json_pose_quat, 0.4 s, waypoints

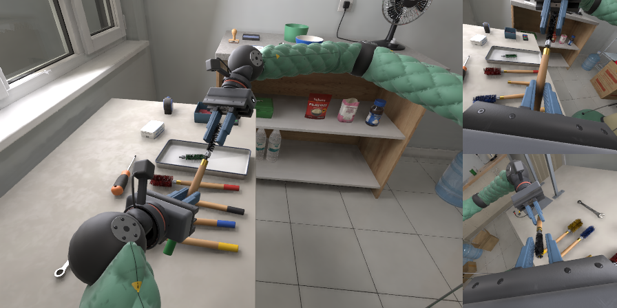R 799 -153 270, 16 82 -55, 93 -32 -20, 24. L 821 -35 201, -17 -90 -41, -98 18 0, 17. Camera 680 308 577, 14 -79 -59, -98 -20 4
{"right": {"position": [0.799, -0.153, 0.270], "rotation": [0.342, -0.744, -0.473, -0.326], "gripper": 0.024}, "left": {"position": [0.821, -0.035, 0.201], "rotation": [0.419, 0.537, -0.646, 0.346], "gripper": 0.017}}

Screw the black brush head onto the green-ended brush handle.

{"right": {"position": [0.799, -0.153, 0.271], "rotation": [0.198, -0.519, -0.714, -0.427]}, "left": {"rotation": [0.419, 0.536, -0.645, 0.347], "gripper": 0.000}}
